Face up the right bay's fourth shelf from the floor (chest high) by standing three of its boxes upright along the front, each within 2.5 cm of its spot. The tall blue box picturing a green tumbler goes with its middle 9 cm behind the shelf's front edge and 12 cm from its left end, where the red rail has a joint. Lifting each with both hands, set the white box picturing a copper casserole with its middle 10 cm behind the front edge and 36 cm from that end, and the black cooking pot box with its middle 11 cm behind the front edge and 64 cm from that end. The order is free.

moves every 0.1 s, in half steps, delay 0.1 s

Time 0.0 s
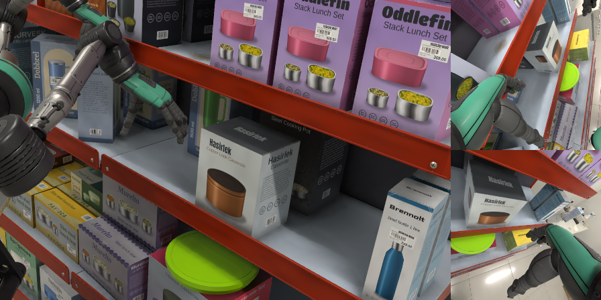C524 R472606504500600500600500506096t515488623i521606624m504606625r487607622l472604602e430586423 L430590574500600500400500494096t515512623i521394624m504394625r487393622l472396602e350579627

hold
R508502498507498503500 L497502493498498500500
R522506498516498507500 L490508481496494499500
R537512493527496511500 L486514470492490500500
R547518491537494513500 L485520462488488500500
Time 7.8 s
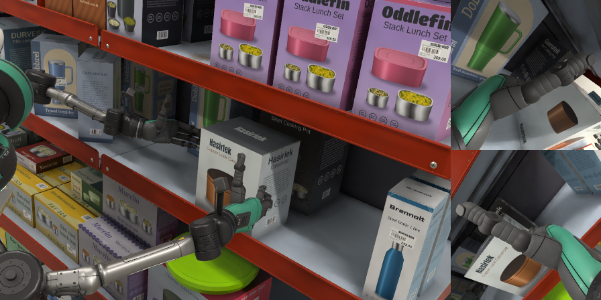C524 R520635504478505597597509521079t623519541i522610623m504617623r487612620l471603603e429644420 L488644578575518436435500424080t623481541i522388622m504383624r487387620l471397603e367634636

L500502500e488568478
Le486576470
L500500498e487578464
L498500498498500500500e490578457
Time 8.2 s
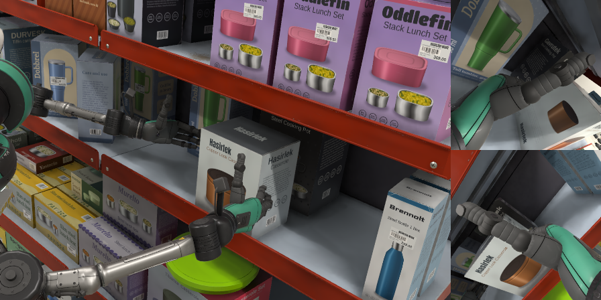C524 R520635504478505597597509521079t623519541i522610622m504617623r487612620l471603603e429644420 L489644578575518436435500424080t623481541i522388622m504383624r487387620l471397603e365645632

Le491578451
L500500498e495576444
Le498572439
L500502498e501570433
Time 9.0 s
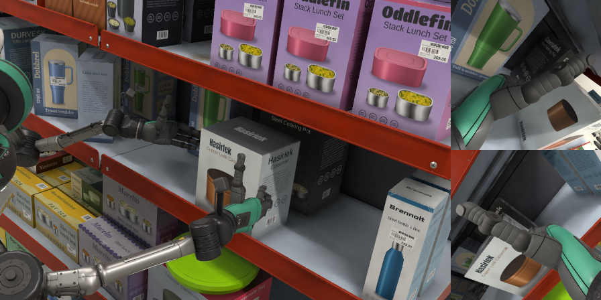C524 R520635504478505597597509521080t623519541i522610622m504617623r487612620l471603603e429644420 L488644578575518436435499424080t623481541i522388622m504383624r487387620l471397603e364679603

L500500498e511530439
Le505510475
hold
hold
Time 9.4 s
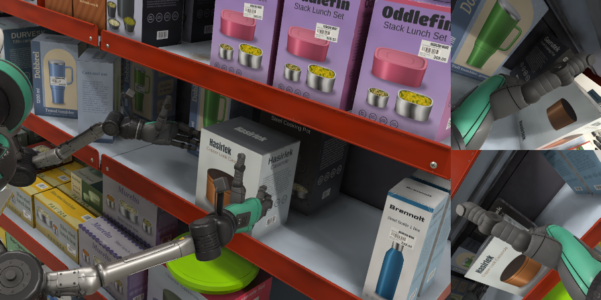C524 R520635504478505597597509521080t623519541i522610622m504617623r487612620l471603603e429644420 L488644577575518437436500423080t623481541i522388622m504383624r487387620l471397603e366682595

L526498507497494496500
L553494512496488491500
L576490516495482487500
L589488519493478487500
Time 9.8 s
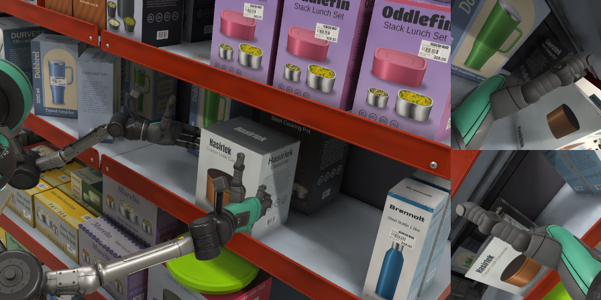C524 R520634504478505597597509521080t623519541i522611622m504617623r487612620l471603603e429644420 L496643580579513441440501420080t623481541i522388622m504383624r487387620l471397603e374684589

L596484520492476489500e585494457
L596480522492476491500e586480481
L595478527493478495500e588470489
L593476529491478498500e589460499
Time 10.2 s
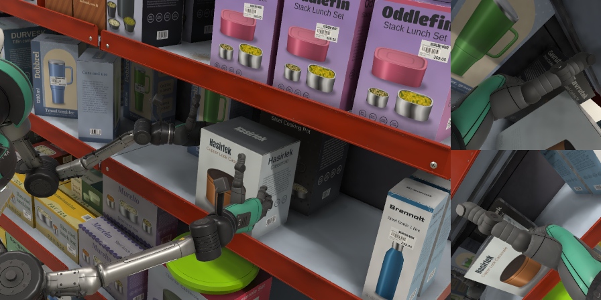C524 R520635504478505597597509521080t623519541i522611622m504617623r487612620l471603603e429644420 L514640584588505452452501412080t623481541i522388622m504383624r487387620l471397603e388682584

L592474535490480502500e588452503
L591474539491482506500e586446494
L590478542491486508500e582440494
L586482547493490505500e574434506
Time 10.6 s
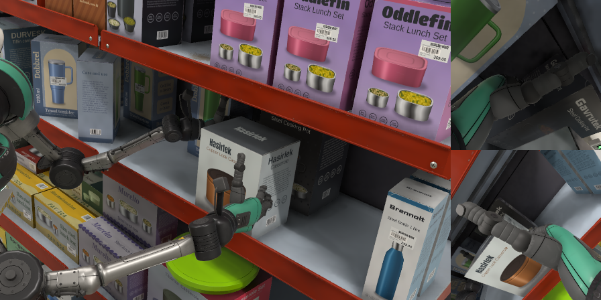C524 R520635504478505597597509521080t623519541i522611622m504617623r487612620l471603603e429644420 L536635593593504465465493407080t623481541i522388622m504383624r487387620l471397603e410670583

L576488546495494505500e561436511
L562492537497498505500e549442509
L543496510499508504500
L524498487500518502500
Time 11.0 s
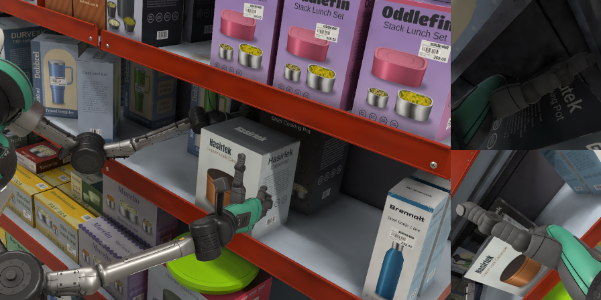C524 R520635504478505597597509521080t623519541i522611622m504617623r487612620l471603603e429644420 L550633600594505467468489406080t623481541i522388622m504383624r487387620l471397603e419660585

L511498471500522500500
L507498462500524500500i500499500m500503501
L509498453500526500500i499500500m500508502r500501500
R501502496 L511498451500528500500i500501500m500511503
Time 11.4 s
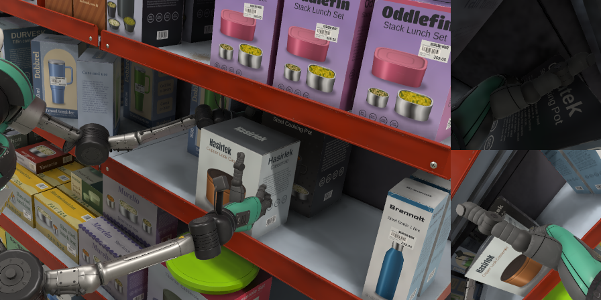C524 R520634505478505597597509521080t623519541i522611622m504617623r487612620l471603603e429644420 L553633596589506455455489411084t623481541i522385620m504379622r487387620l471397603e421656589

L509498451500530500500i499505502m500514504
R502500498 L506498458500532500500i500507503m501514504e500464545
L505498462500534500500i500504502m501514504e501454549
L504500469500534500500i500500501
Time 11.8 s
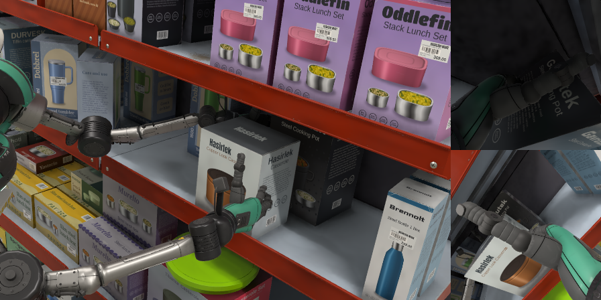C524 R520635504478505598597509521080t623519541i522611622m504617623r487612620l471603603e429644420 L555633586578506438439489422080t623481541i521388621m504384624r487388620l471397603e421651595

R500500498 L505500473500528500500i500498499m500508503
L505496475500522500500i500498499m500501502
L502496479500514500500m499495500
Lm499491497
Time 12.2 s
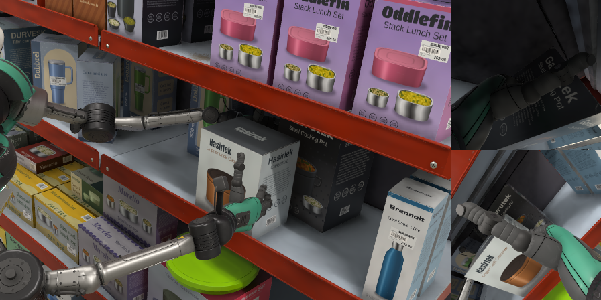C524 R520635504478505597597509521080t623519541i522611622m504617623r487612620l471603603e429644420 L556633581565506424425489435077t623481541i521391623m504387626r487388620l471397603e423643600

L500498492498504500500m499490495
R500500500 Lm500491495
hold
L500500500500500500500i501494497m501503501
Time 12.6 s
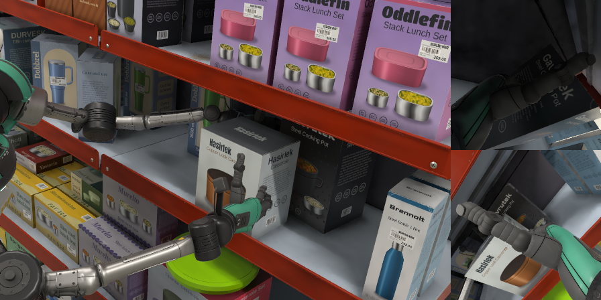C524 R520635504478505597597509521080t623519541i522611622m504617623r487612620l471603603e429644420 L556633580563506423424489436083t623481541i521390622m503377621r487388620l471397603e423643599

L507498503500492502500m500507503
L515498505500484502500i502494497m500507503
L521496504498484502500i501496498
L526500499498488502500i500499499
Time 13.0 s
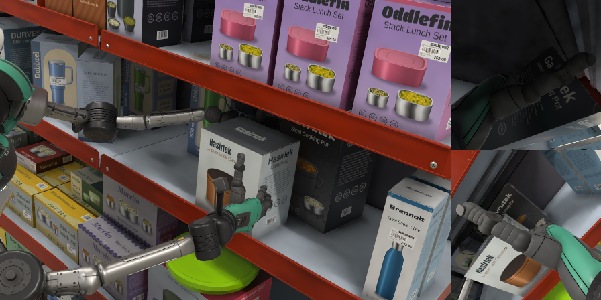C524 R520635504478505597597509521080t623519541i522611622m504617623r487612620l471603603e429644420 L557633581567507426427488432082t623481541i522387621m504382623r487388620l471397603e424642598

L532500496
L535498489500504500500m501501501
L534498487500508500500i499496498m501502502
L528498485500508500500i500494497m501504502
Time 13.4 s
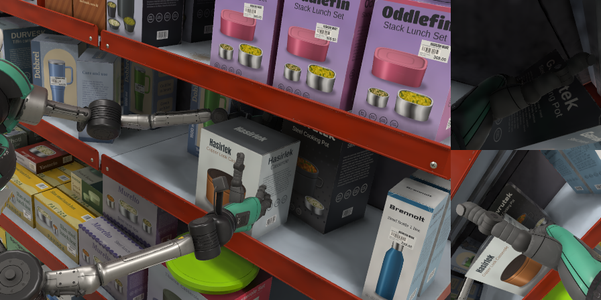C524 R520634505478505597597509521080t623519541i522611622m504617623r487612620l471603603e429644420 L564633581570507429430487430081t623481541i522389622m504382623r487388620l471397603e431634590

R502500498 L515498483i500494497m501505503
Li500494497m501508503
Li500495497m501511503
Li500501500
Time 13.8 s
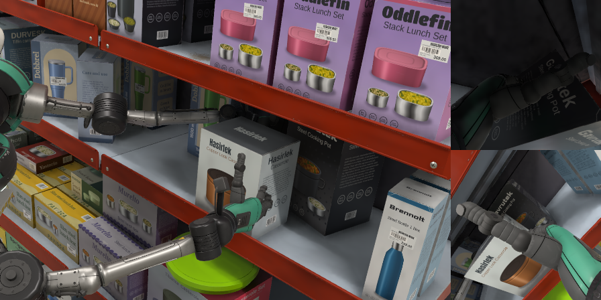C524 R520635504478505597597509521080t623519541i522611622m504617623r487612620l471603603e429644420 L567633580569507428429487431084t623481541i522384619m505381624r487388620l471397603e433631586

L498498492i500503502m500509502
R500500498 L497496496i500502501m499508501
L486494511498498500500m498506501e485516538
L475492527494492501500m498504500
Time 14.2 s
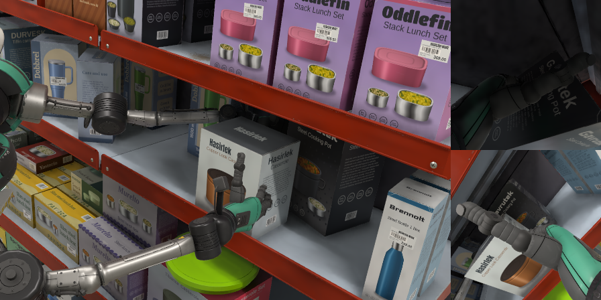C524 R520635505478505597597509521080t623519541i522611622m504617623r487612620l471603603e429644420 L567633580569507428429487431080t623481541i521387621m504386624r487388620l471397603e433630586

L466496535490486500500m499496499
R498498502 L464492535485482497500m501494499
L465490531485480495500m501494499
L464488525484474493500e471576489
